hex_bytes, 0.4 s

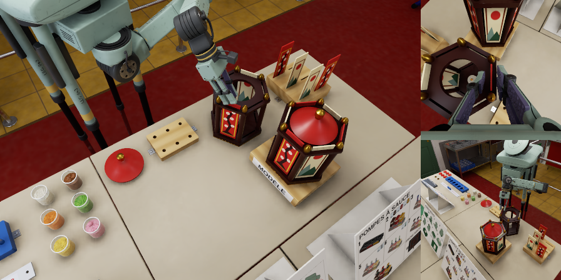R 74 663 602, 48 85 -23, -42 -1 -91, 24. Base. Camera 902, 1 84 55, 100 -2 0

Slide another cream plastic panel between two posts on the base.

89780B70C800800800CCC800800800
